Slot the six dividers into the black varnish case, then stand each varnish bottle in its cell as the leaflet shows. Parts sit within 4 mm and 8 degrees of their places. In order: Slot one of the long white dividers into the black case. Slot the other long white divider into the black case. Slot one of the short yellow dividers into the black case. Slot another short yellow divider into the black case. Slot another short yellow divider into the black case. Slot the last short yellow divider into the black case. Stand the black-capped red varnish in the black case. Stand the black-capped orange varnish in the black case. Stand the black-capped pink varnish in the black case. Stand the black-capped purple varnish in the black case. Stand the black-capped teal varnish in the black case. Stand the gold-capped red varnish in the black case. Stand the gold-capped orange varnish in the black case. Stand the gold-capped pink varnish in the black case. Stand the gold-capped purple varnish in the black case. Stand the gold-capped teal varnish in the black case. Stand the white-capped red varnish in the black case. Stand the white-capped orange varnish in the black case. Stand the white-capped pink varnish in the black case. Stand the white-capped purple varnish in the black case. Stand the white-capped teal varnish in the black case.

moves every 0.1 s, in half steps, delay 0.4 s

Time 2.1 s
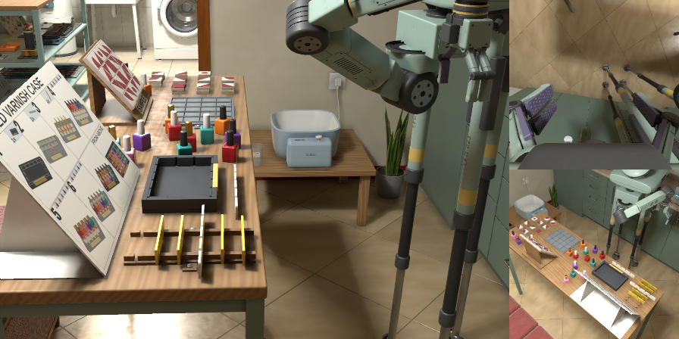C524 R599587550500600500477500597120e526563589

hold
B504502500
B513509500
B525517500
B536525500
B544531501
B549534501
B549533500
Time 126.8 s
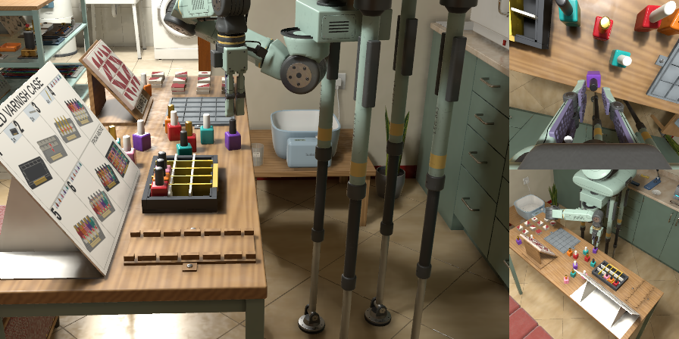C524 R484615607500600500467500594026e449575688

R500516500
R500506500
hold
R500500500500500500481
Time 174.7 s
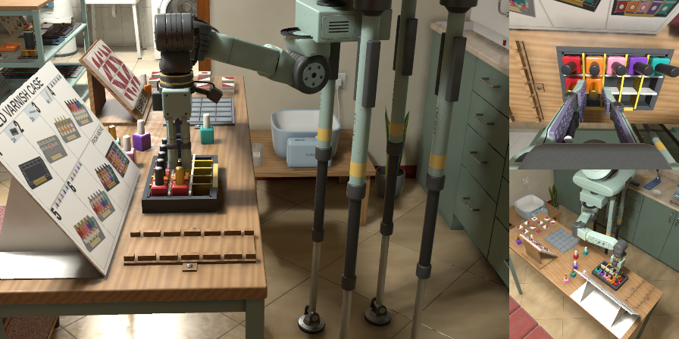C524 R461616538500600500493500600027e458578625

R433500580500524500500
R429500584502526500500
R429500582502526498500
R427502579502524498500
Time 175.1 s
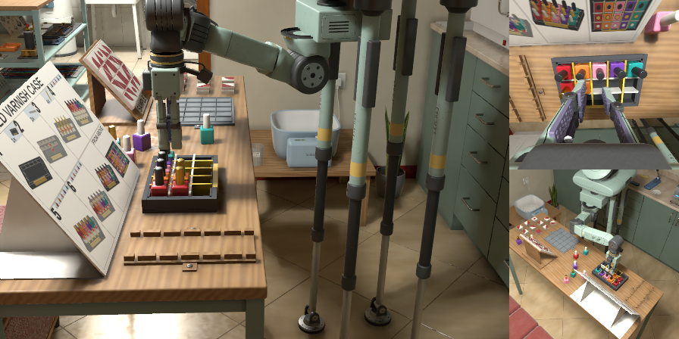C524 R454610546500600499501501600027e456574633

R418502575502524500500
R416502565500524500500
R408502562500526500500
R407502558502526500500
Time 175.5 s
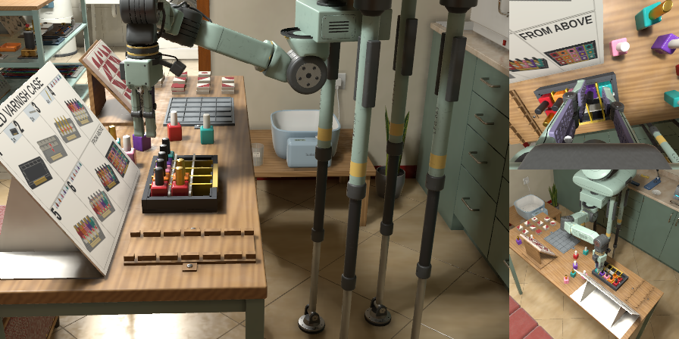C524 R440610563500600499519501598027e449574649

R405500556502524502500
R409500554500524502500
R417502549500522502500
R432502540500518502500
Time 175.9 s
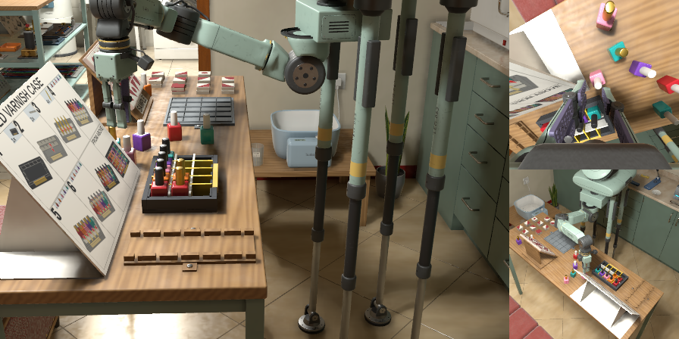C524 R422610577501600499537500593027e447575660

R455506525502512502500
R477516511
R494520502
R498516500
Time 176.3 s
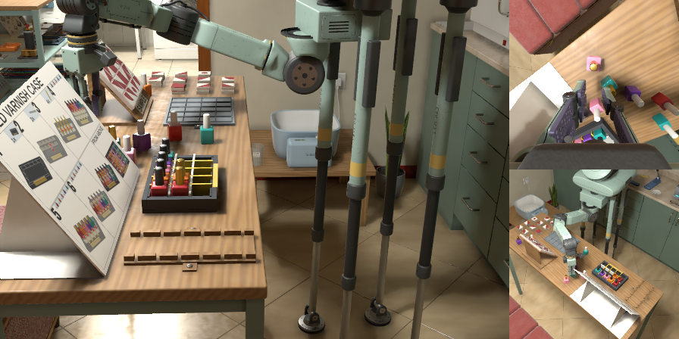C524 R403610589501600500552500585027e446576663

hold
hold
hold
hold
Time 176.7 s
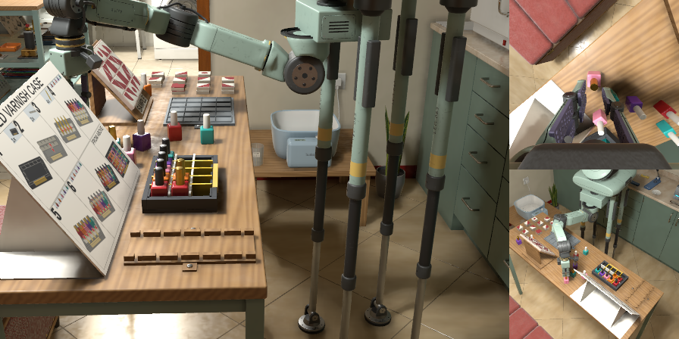C524 R397613592500600501557499582027e446577663

R502512500
R504526498498502500500
R502536500
R500536500
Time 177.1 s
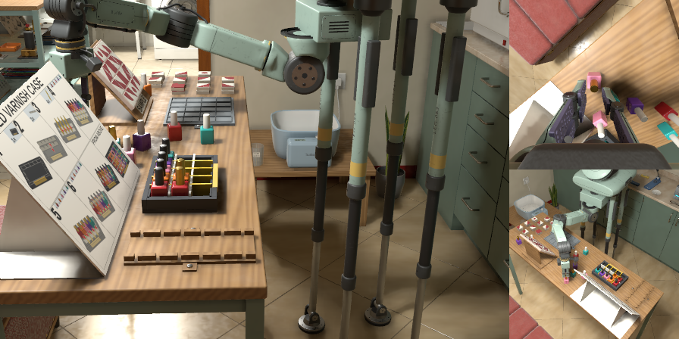C524 R396614592500600501557500582027e446578663

R500532500
R500526500
R500514500
R500506500
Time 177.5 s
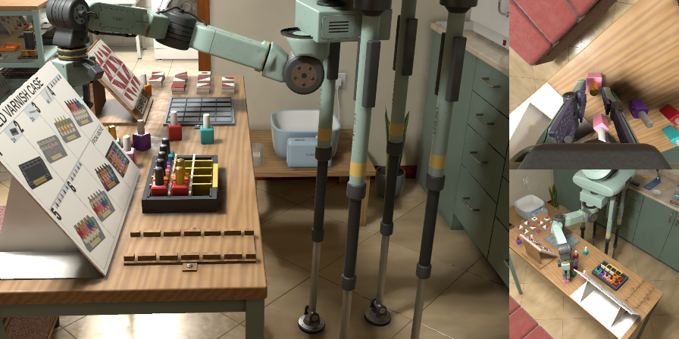C524 R397619592500600500558500582027e445580665

R500502500
R500502500500500500480
hold
hold
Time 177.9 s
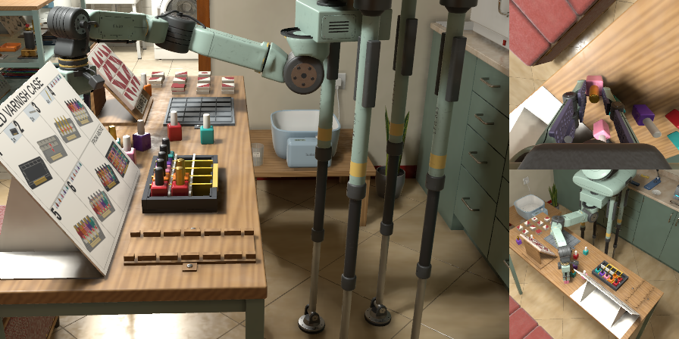C524 R397624592500600500558500582027e444582667

hold
hold
hold
hold
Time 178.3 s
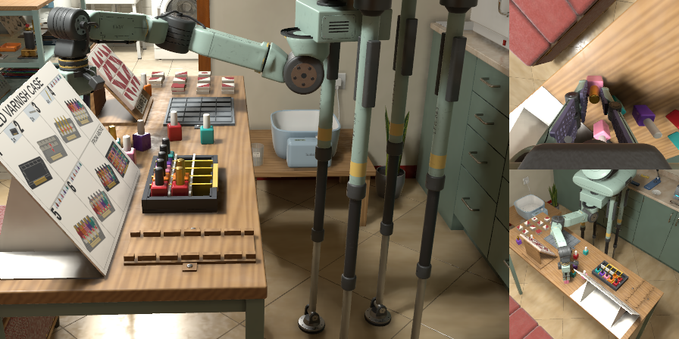C524 R397624592500600500558500582018e444583667

hold
R500496500
R500480500
R500458500
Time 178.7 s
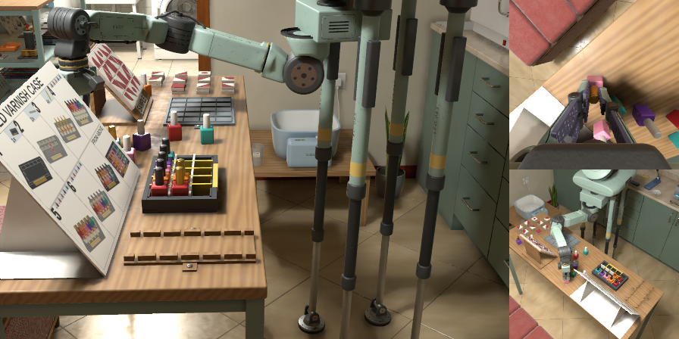C524 R397624592500600500558500582015e444583667

R504430498500498500500
R512410495500496500500
R535412484500490500500
R559432474502484500500
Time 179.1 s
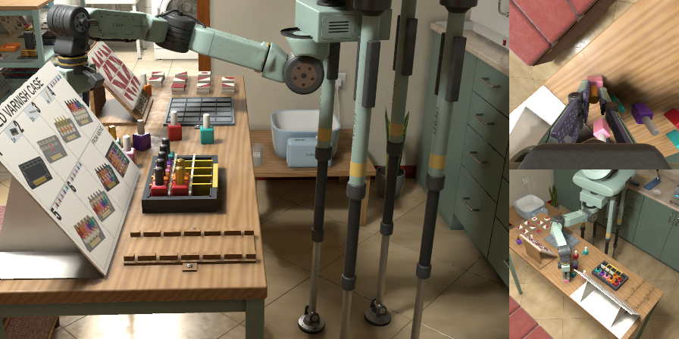C524 R397622592500600500558500582015e444582666

R582458461502478500500
R596480456500476500500
R601490452500474498500
R599492450500474498500
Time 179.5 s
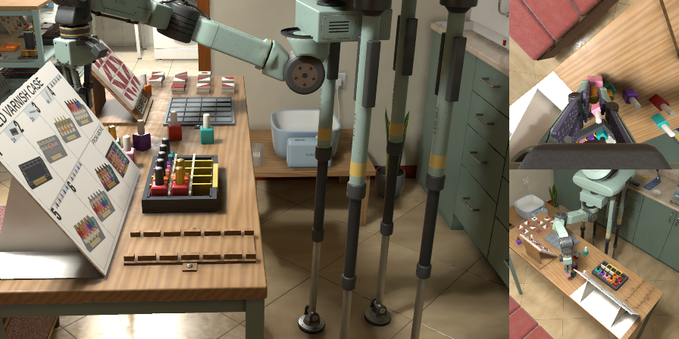C524 R402605590500600499553501585015e447574662

R597494442500472498500
R594494434500472498500
R588494431500472498500
R586494427500472500500
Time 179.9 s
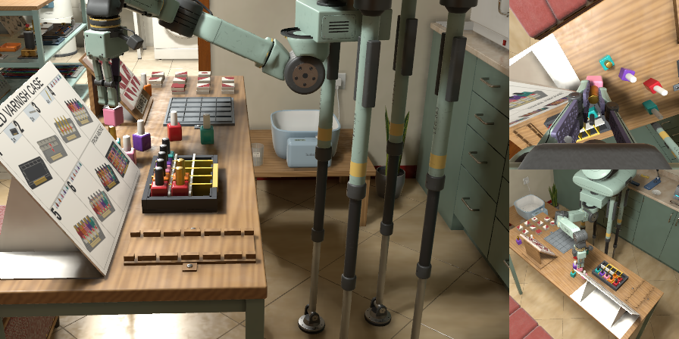C524 R421600581499600500538500593015e449570661

R582494425498474500500
R575494423498474500500
R568494430500476500500
R558498440500480500500
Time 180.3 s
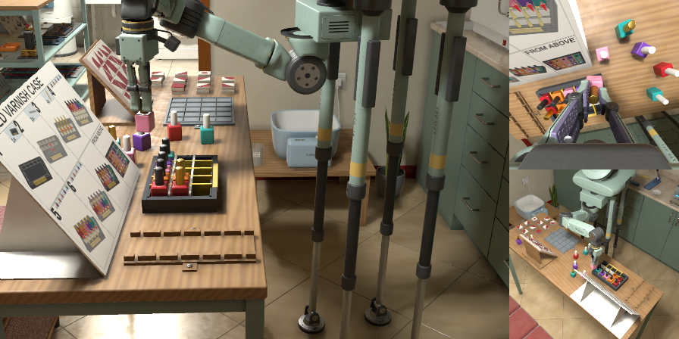C524 R441599567500600500518500598015e451569652

R538508462498488500500
R517518481498494500500
R506518494
R502514498
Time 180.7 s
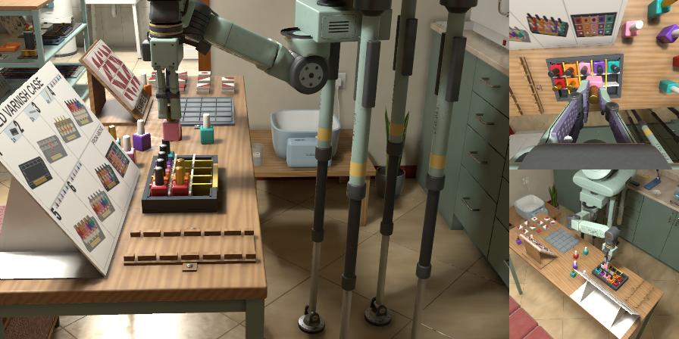C524 R457598551500600501500499600015e456568637

R500508500
hold
hold
hold
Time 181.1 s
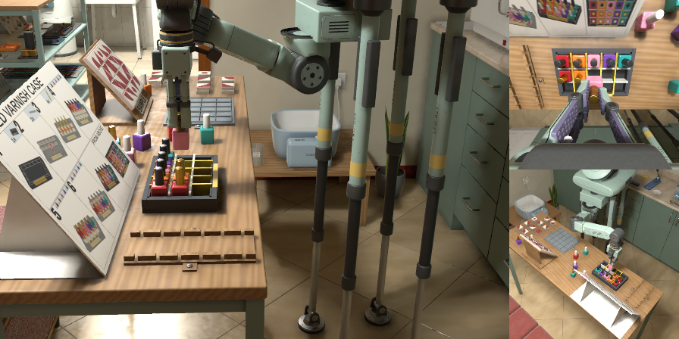C524 R460601547500600500495500600015e458570633

R500516500
R500534500498500500500
R500550500
R500552500
R500544500
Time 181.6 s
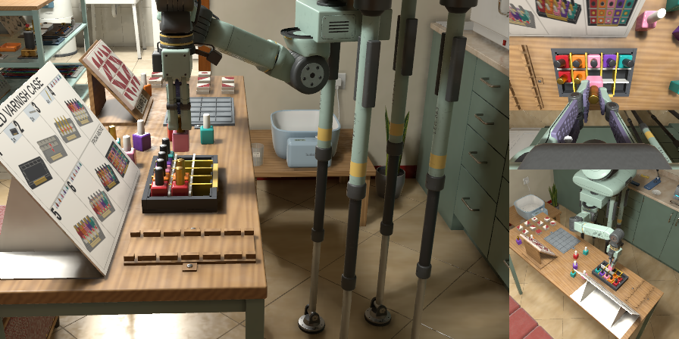C524 R460602547500600500495500600015e458570633

R500534502
R502530500
R502530500
R500530500
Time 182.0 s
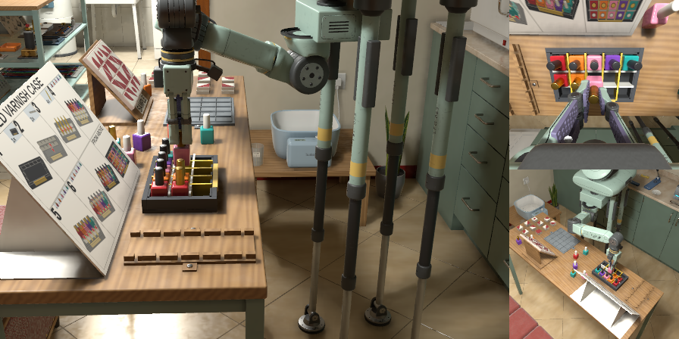C524 R460611547499600499495501600015e455574635

R498528500
R500516500
hold
hold
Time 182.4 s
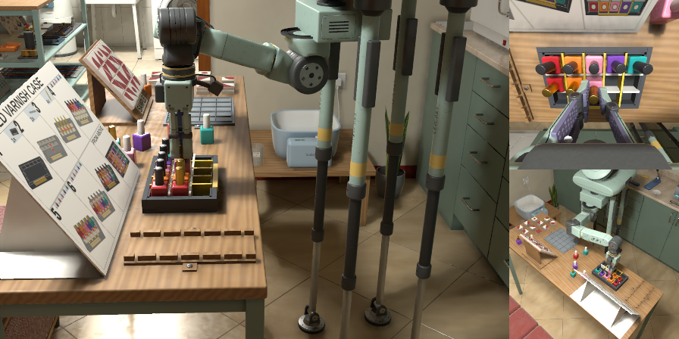C524 R461618547499600499495501600015e453578635

hold
R500500500500500500512
hold
hold
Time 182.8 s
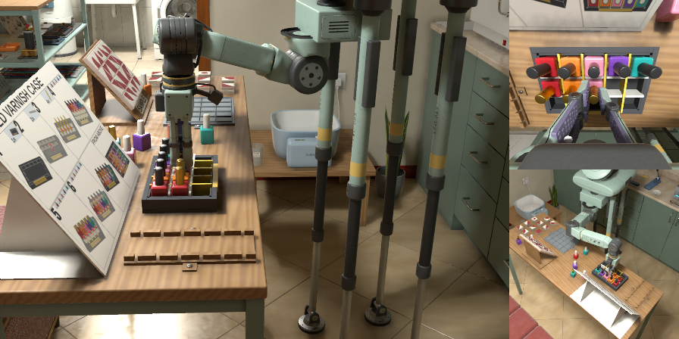C524 R461621547499600499495501600015e452579636

hold
R500496500
R500480500
R500462502
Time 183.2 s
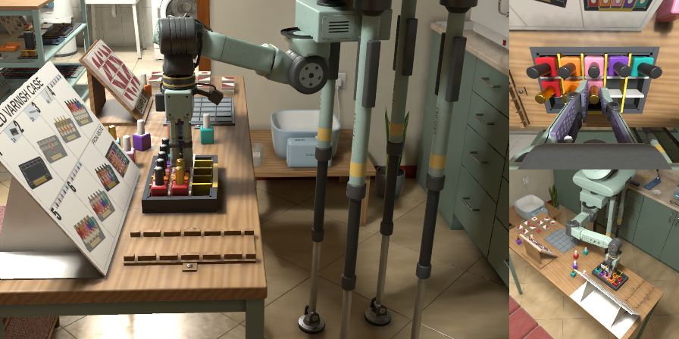C524 R461621547499600499495501600022e452579636

R496448506500502500500
R495446516500504500500
R489462543500512498500e494474540
R480484569500518500500
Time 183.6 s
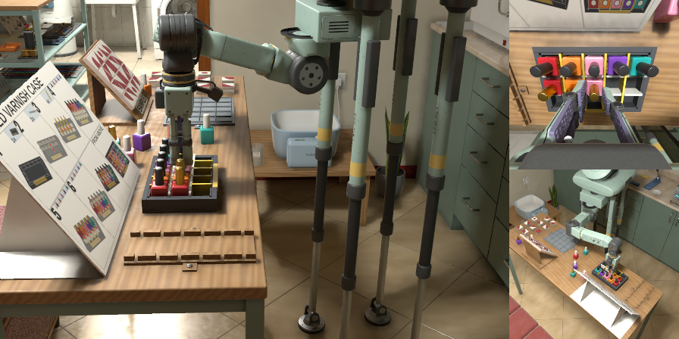C524 R461619547500600499495501600027e452579636

R471498590500524500500
R468500604500526500500
R469500610502528498500
R469500608502528498500
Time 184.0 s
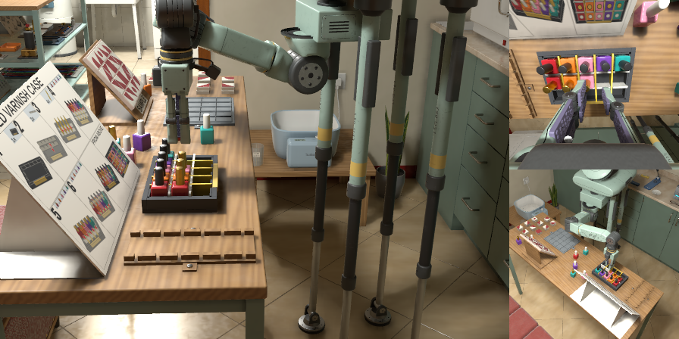C524 R459610554500600499501501600027e453573639

R469500610502528498500
R469500612502528498500
R467500612502530498500
R467502610502530500500
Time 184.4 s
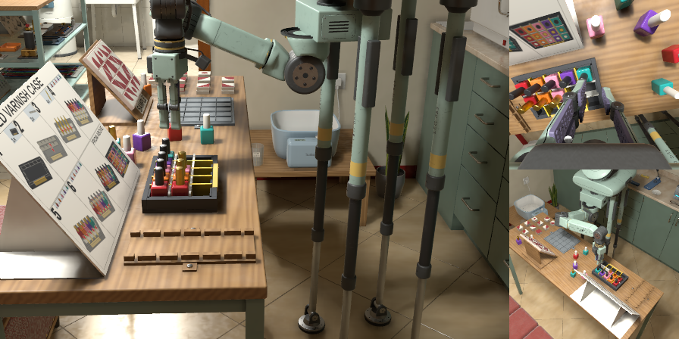C524 R452610575499600498520502598027e448572660

R469502608502528500500
R469502610502528498500
R469500610502528498500
R469500610502528500500
